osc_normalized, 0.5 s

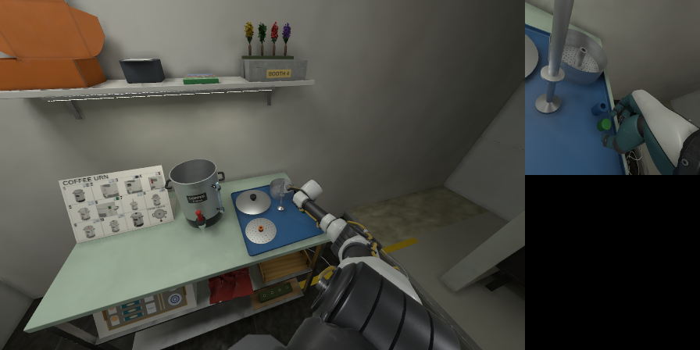R 365 -722 61, 0 1 -100, 45 -89 -1, 23, tips 15 21 124, 15 72 126, 6 44 74, -10 40 66, -22 39 59. Base. Head -46 35. Camera 59 -71 747, 56 -59 -58, -72 -69 1

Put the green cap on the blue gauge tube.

[-0.008, -0.031, -0.042, 0.000, 0.000, 0.000, 0.53, 0.000, 0.000, 0.000, 0.000, 0.000, 0.000, 0.000, 0.000, 0.000, 0.000, 0.000, 0.000, 0.000, 0.000, 0.000, 0.000, 0.000, 0.000, 0.000, 0.000]
